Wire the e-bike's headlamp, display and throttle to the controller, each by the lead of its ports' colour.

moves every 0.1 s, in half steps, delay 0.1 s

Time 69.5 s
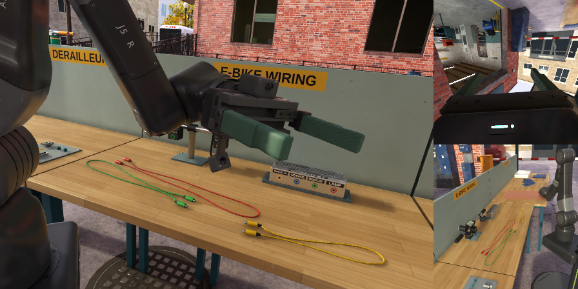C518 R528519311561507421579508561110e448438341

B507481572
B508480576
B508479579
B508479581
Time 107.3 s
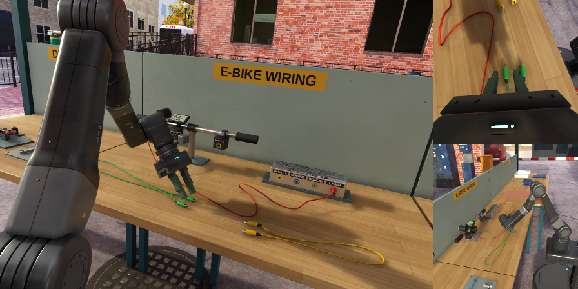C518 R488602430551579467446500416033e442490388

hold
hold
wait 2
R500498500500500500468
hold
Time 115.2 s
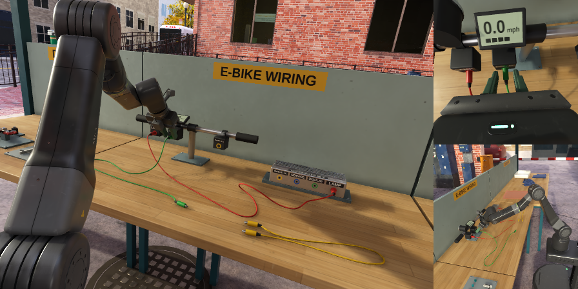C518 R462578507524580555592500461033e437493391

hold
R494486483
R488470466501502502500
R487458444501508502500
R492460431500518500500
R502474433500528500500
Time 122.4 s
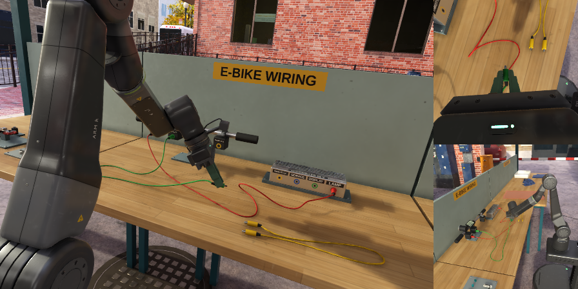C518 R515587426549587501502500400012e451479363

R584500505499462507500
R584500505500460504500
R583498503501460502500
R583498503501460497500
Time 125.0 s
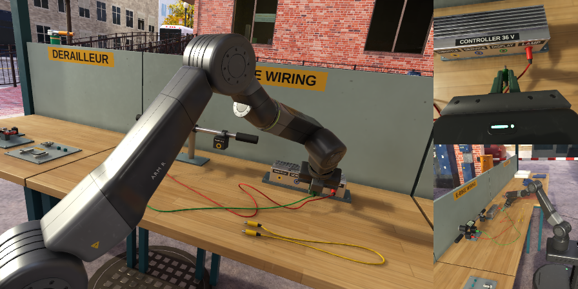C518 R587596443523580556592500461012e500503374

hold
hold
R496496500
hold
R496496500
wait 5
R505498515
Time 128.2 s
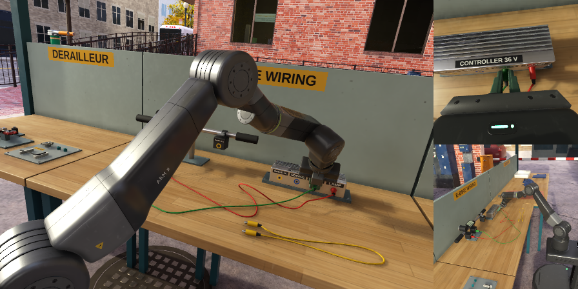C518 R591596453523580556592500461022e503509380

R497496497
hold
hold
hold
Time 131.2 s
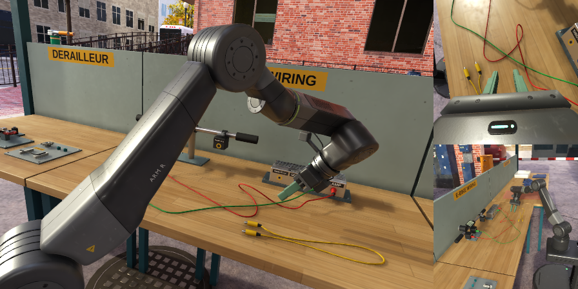C518 R551587414447579530549500587033e502501365

R458510462500464500500
R454518458500468500500
R455522455499474498500
R463520464500482500500
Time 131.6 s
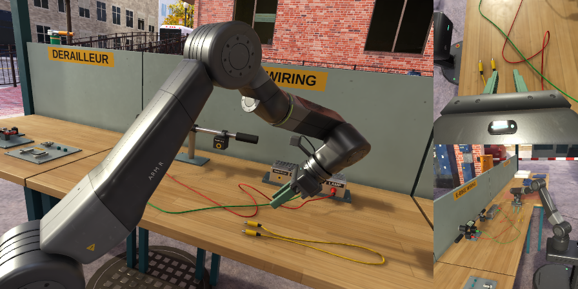C518 R542591405442580517528500596033e499499365

R474514477500490500500
R485508487
hold
hold
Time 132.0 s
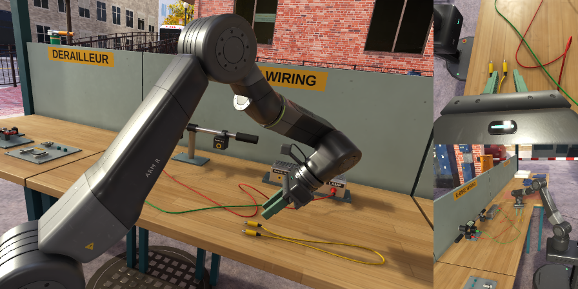C518 R538593402441579514523500597033e498498365

hold
hold
R487512501
R478524504500502500500
R473532504
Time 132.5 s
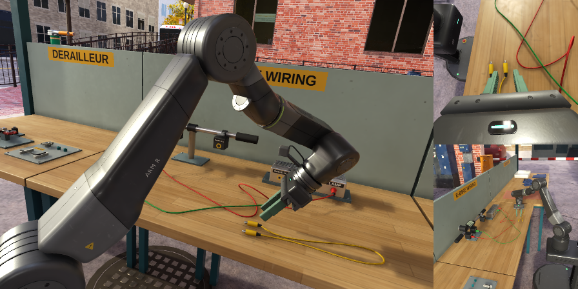C518 R536597402441579515524500597033e498498365

R473534504500502500500
R479530503
R486522502
R492512502
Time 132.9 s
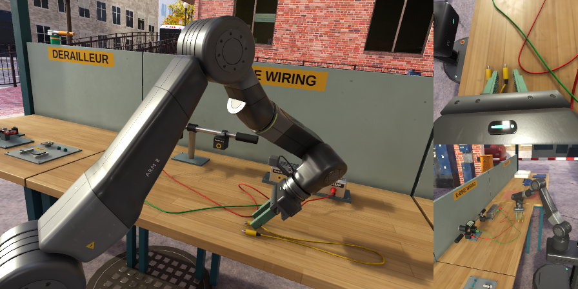C518 R532603403441579515525500597033e498499367

hold
hold
R497498499499500498468
hold
hold
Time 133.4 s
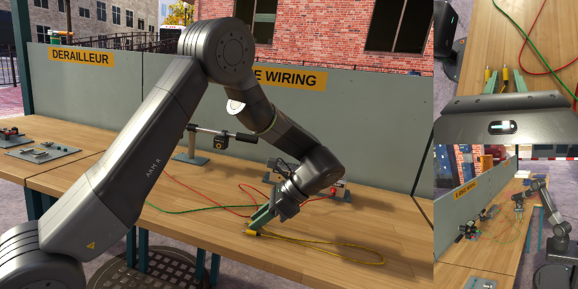C518 R532603403441580515525500597031e498498367

R497498499
hold
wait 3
R502478499500502500500
R506454499500506500500
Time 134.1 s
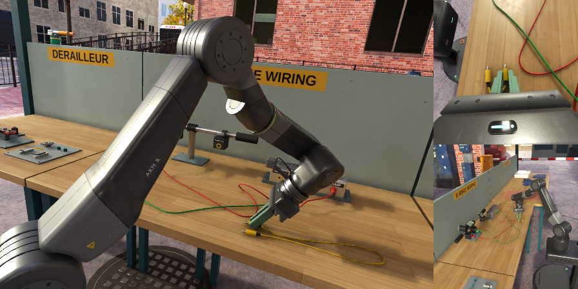C518 R532603403441580515525500597012e497498367

R511434504500516500500
R516428510500524500500
R516444521500530500500
R515468528503536501500
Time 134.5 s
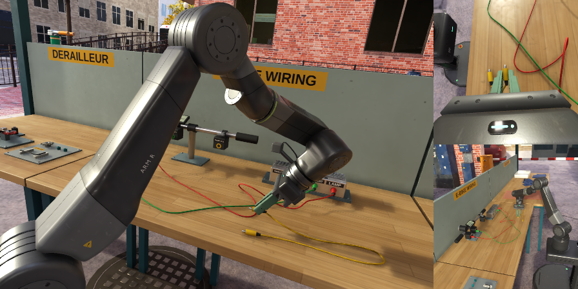C518 R535589405444580522537500593012e493493362

R513486533503538501500
R512494534500538500500
R512498536500538500500
R512498536500538500500
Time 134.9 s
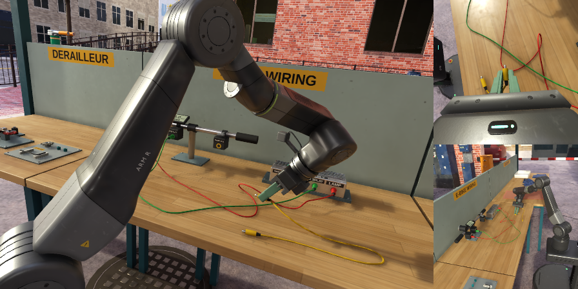C518 R539587413453579539564500577012e492492360

R513498533500538500500
R512498534499538498500
R513498533501538497500
R513498533502538499500
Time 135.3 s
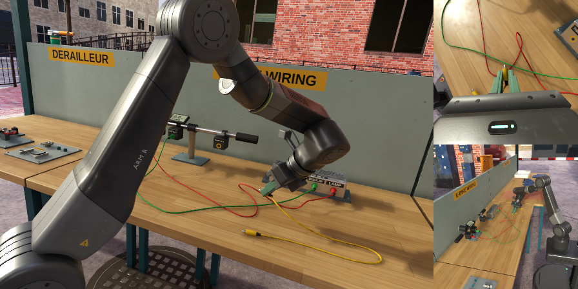C518 R542587420464580549581501558012e489490360

R514498531500538500500
R513498532500538500500
R513498532500538500500
R515498533499538498500
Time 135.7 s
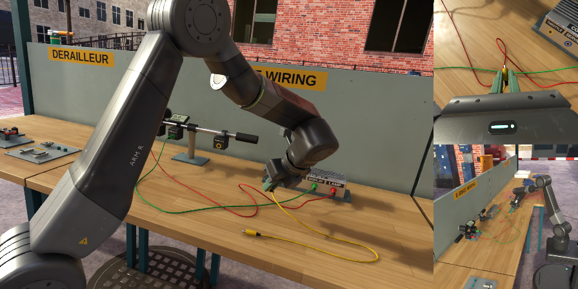C518 R545587427479579557594501533012e486488360

R515498533499538498500
R514498531502538499500
R513498529502538499500
R513498529500536500500
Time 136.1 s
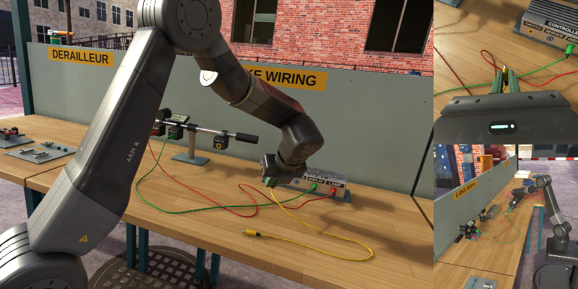C518 R549587435498579561600500502012e482487362

R514500531500536500500
R517504532499538498500
R519512535499536498500
R519520542500534500500
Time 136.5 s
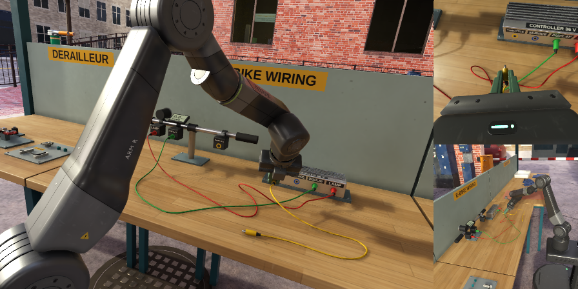C518 R553588442515580558597500475012e480488366

R522532547502526499500
R521538550502518499500
R516530539
R511512528
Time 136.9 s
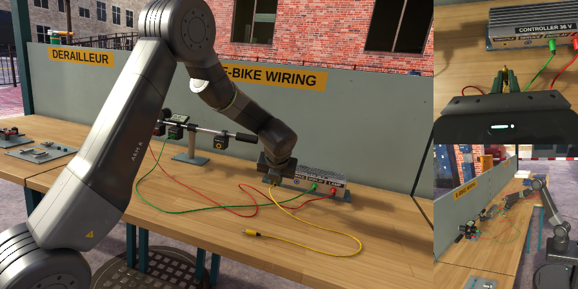C518 R558596452523580556592500462012e483494375

R506500513
R501498506
hold
R497498499500502500500
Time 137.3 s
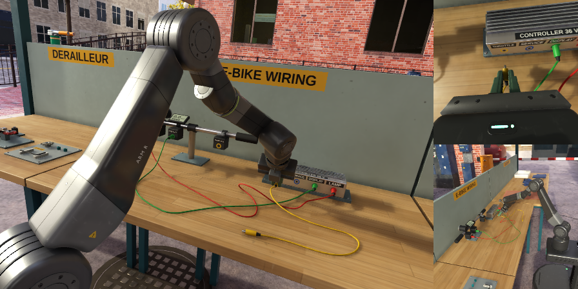C518 R559596454523579556592500462012e484495377

hold
hold
hold
R508498516
R514500531
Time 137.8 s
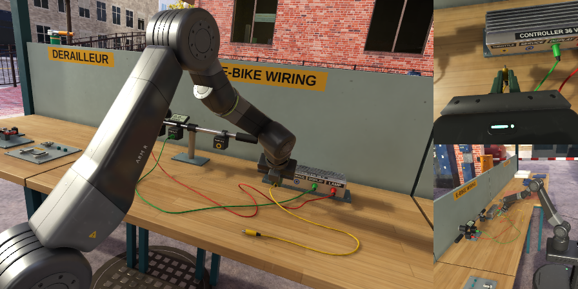C518 R560596456523579556592500461012e484495377

R514502535
R511498528
R507496521
R508496516
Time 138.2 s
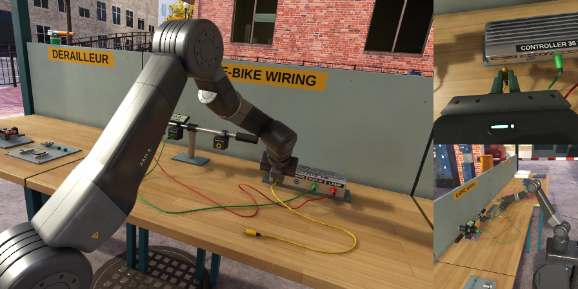C518 R562596462523580556592500461012e486499381

R507498515
R508498516
R509498520
R511498524
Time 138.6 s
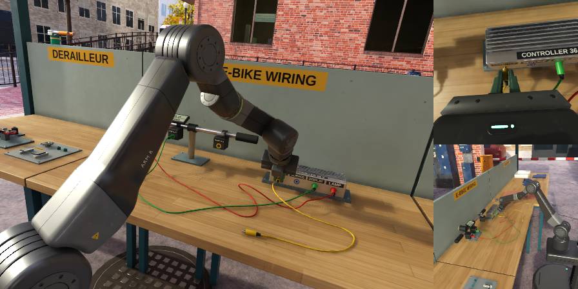C518 R563596464522580555592501461012e487501383

R508498518503500497500
hold
hold
R503498505
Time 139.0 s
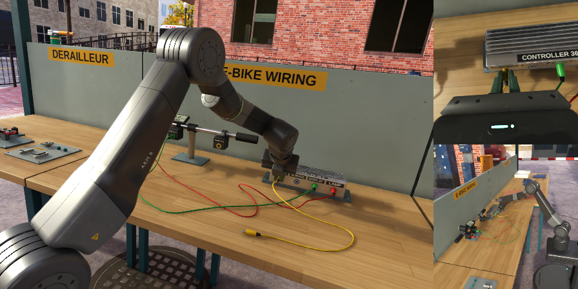C518 R563596465522581555592501462012e487501384

R500498496
R497498495
R497498495
hold
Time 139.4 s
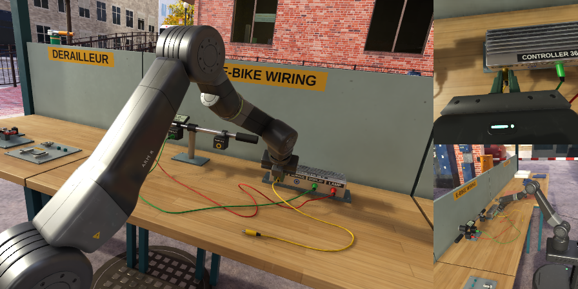C518 R563596465524579556592500462012e487500383

hold
R498498496498500501521
hold
R497498495500500500500
hold
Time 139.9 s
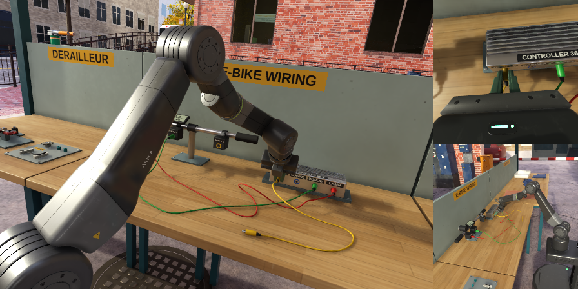C518 R563596465523579556592500462012e487500383

hold
hold
hold
hold
R493484485
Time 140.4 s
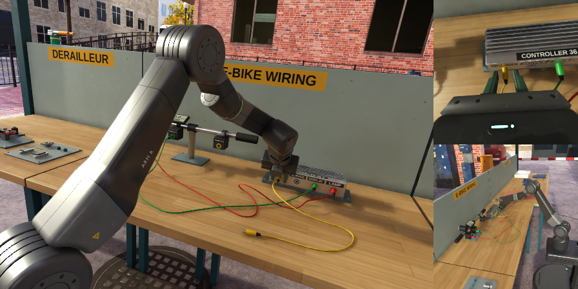C518 R563596464523580556592500462033e487500382

R486470469500498500500
R476456449500492500500
R473456437500484500500
R472468440500474500500
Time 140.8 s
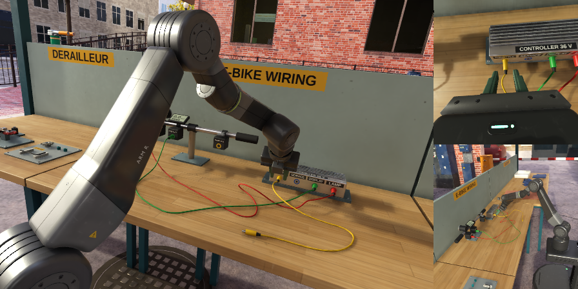C518 R559589454520579557594500467033e483493374

R476484449500466500500
R479494459500462500500
R482496462500462500500
R481496460500462500500
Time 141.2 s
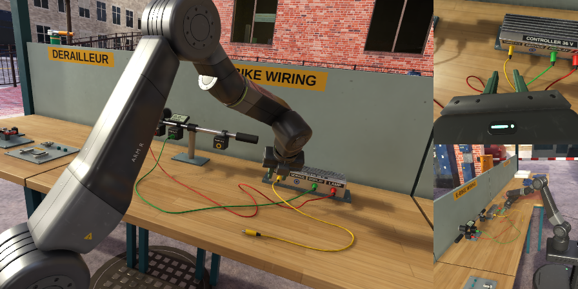C518 R555587445505579561600500493033e484491368

R481498458500462500500
R480500461498462501500
R481500460498462501500
R481498458500462500500
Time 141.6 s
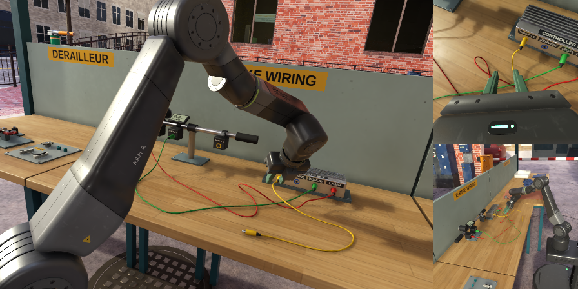C518 R551587437487580559598500521033e488491365

R481498458500462500500
R481498458500462500500
R481500458500462500500
R482500457500462500500
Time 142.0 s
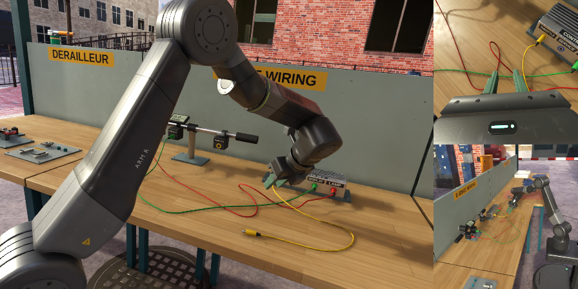C518 R548587428471580553588500548033e491492363

R482498457498464501500
R482498457498464501500
R482498456500462500500
R482500456500462500500
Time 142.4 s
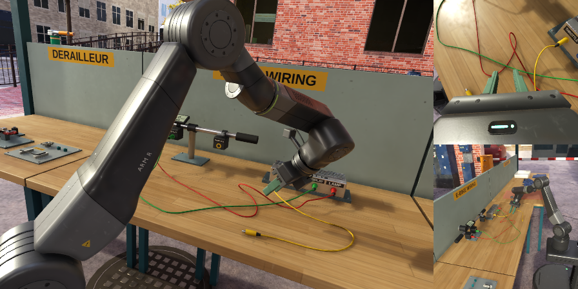C518 R544587417456580542569500572033e494493362

R482498456500462500500
R482500456500462500500
R483500455500464500500
R481504449499464498500
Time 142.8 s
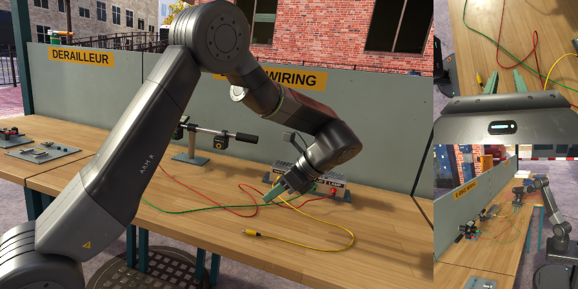C518 R541587409448580530550500587033e495495362

R480510443499464498500
R479518437500468500500
R480524439500474500500
R484520450498482501500
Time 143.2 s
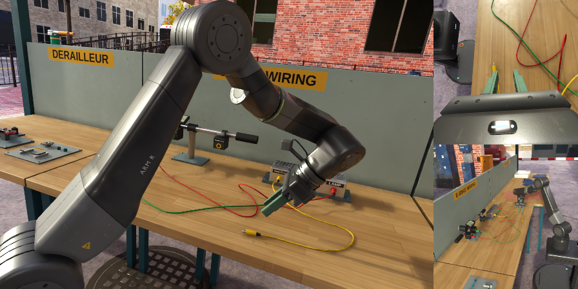C518 R537592395442580516526500596033e496494361

R487514467498488501500
R492508484
R497502493
hold
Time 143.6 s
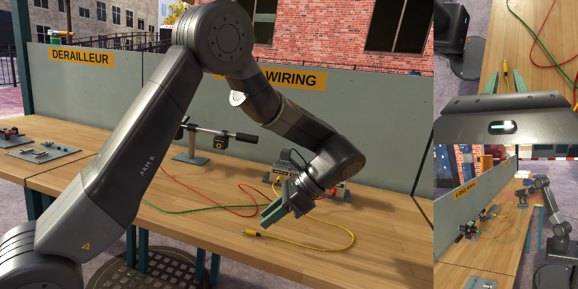C518 R536593392441580514523500597033e496494360

hold
hold
R487512501
R478524504499502498500
R474532506
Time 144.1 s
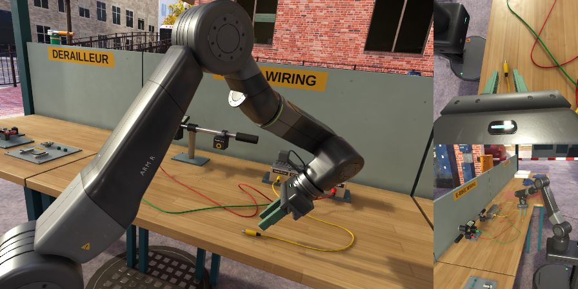C518 R534596392441580514523501597033e496494361

R473534504502502499500
R479530503
R486522502500502500500
hold
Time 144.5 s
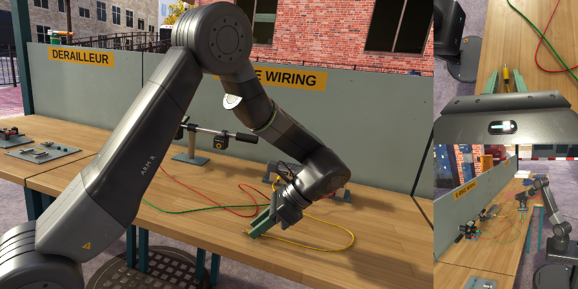C518 R530602393442580515525500597033e496495362

R496502500
hold
hold
R497498499500500500468
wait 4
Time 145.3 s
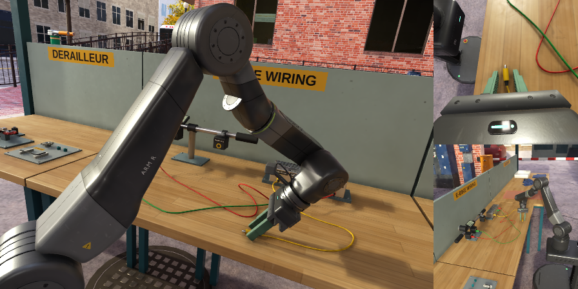C518 R529603393442580515525500597013e496495362

hold
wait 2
R502478499500502500500
R504456500500506500500
R505434506502514499500
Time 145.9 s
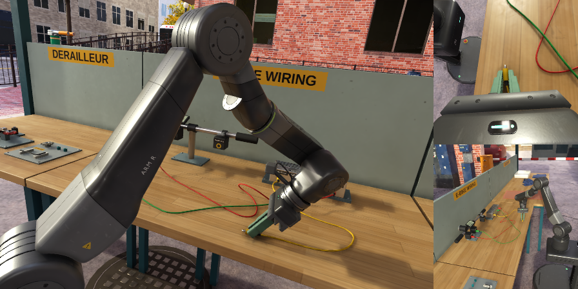C518 R530600393442580515526500597012e495494361

R499424518502520499500
R490436536500528500500
R478460552500534500500
R472478559500538500500
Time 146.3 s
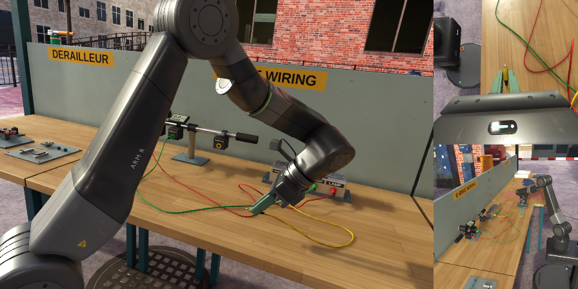C518 R529587399446580525542500591012e487488357

R469486561500538500500
R470490563500538500500
R469490561500538500500
R471490560502538499500
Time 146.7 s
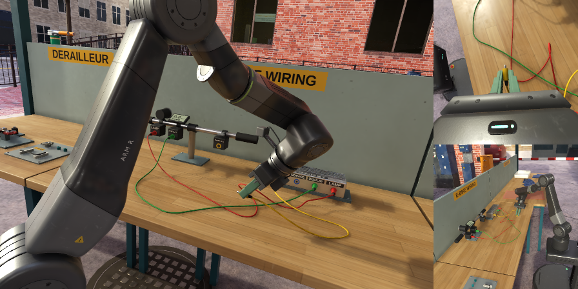C518 R523584412455580539566501575012e478484356

R469490561502538499500
R471490560500538500500
R471490560500536500500
R471490560500536500500
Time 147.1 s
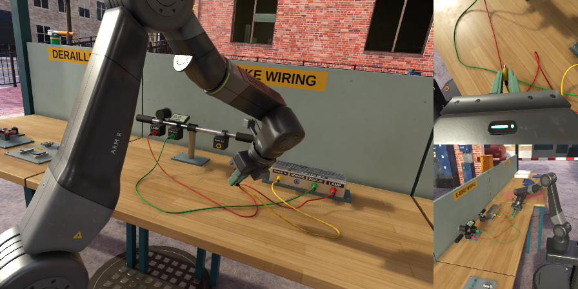C518 R517582425467580550584501554012e470481356

R472490559502538499500
R472490557502538499500
R472490557500538500500
R472490557500536500500
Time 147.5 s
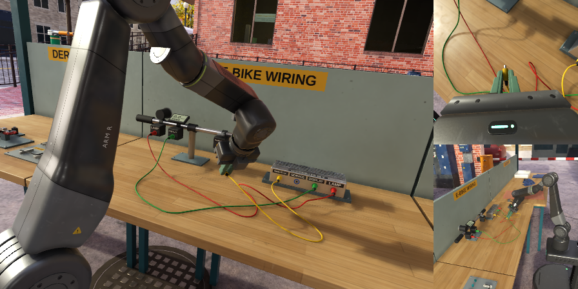C518 R511581438483580558596500529012e462479356

R472490557500536500500
R473490557500538500500
R473490557500538500500
R473490557500538500500
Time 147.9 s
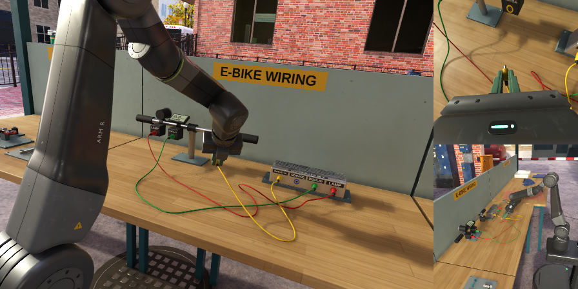C518 R506579451499580560600500501012e456478358

R473492557500538500500
R476492557502538499500
R484494560502534499500
R499500564502528499500
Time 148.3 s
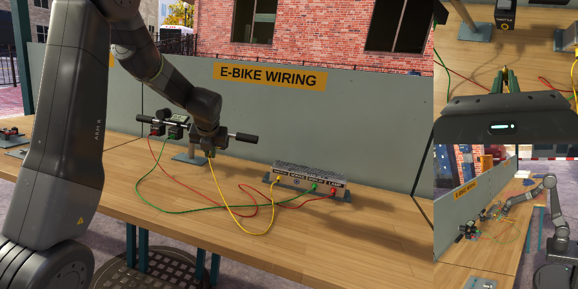C518 R501577464515580558597500474012e451480364

R514506564502522499500
R518504549503514501500
R514500531
R509496514
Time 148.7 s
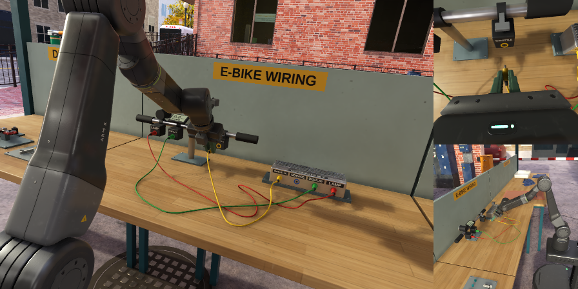C518 R503578477523580556592500461012e453484374

hold
R500498500
hold
hold
hold
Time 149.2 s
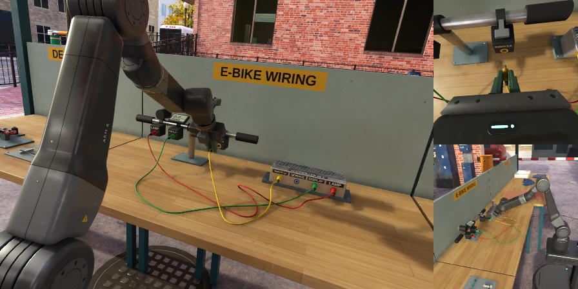C518 R504578477523580556592500462012e453484374

hold
hold
R501498497
hold
R501498497
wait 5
R507500515
R513500532
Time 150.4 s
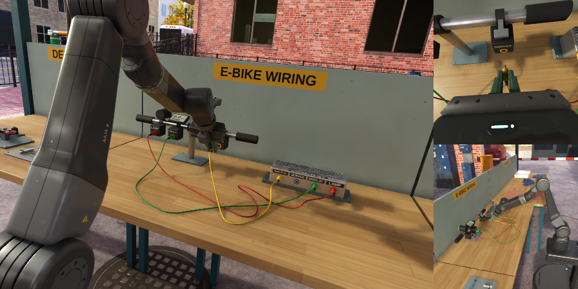C518 R504578478523580556592500462012e453485375

R514500535
R511496528
R509498520
R508498516
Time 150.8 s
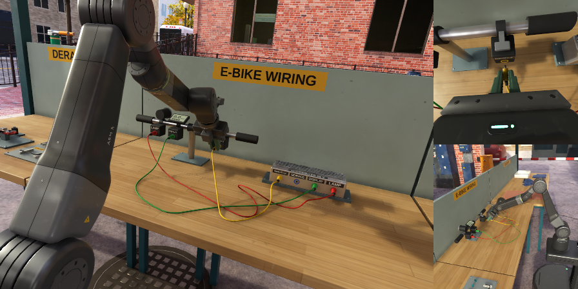C518 R507578485523580556592500462012e455488381

R507498515
R508498516
R509498520
R511498524
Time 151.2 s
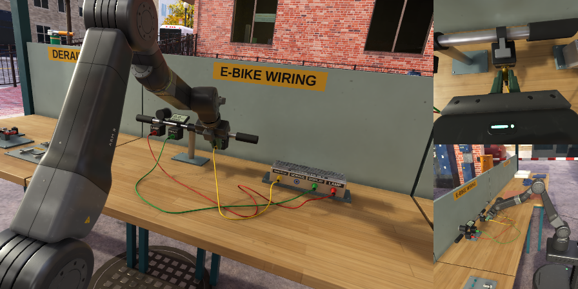C518 R508578487522581555592501462012e456489383

R509498520
hold
hold
R503498505
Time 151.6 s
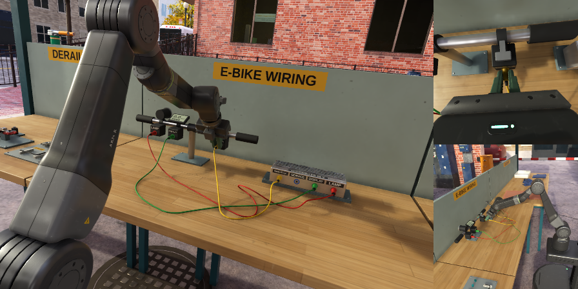C518 R508578488522581554592501461012e456490384

R498498496
R499498494
hold
hold
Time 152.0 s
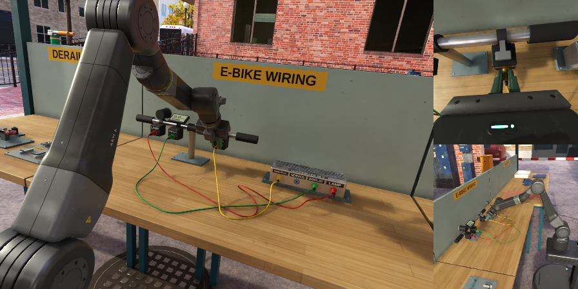C518 R508578488523580556592501462012e456489383

R500498496499500498529
hold
hold
hold
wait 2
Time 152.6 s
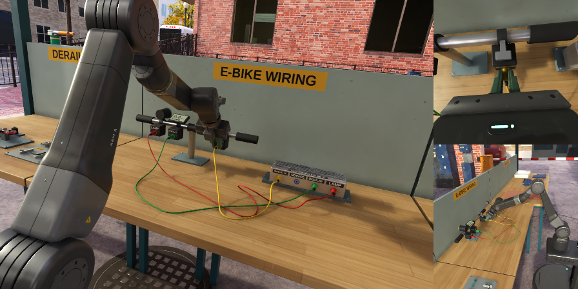C518 R508578488523580556592500462012e456489382

hold
R498496496
R497496495
R492484484
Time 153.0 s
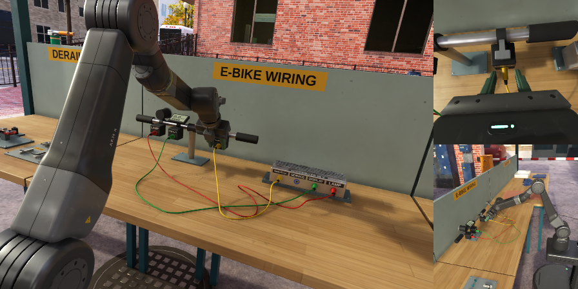C518 R508578487523580555592500462041e456488382

R487470468
R479454450
R473442437
R469436428
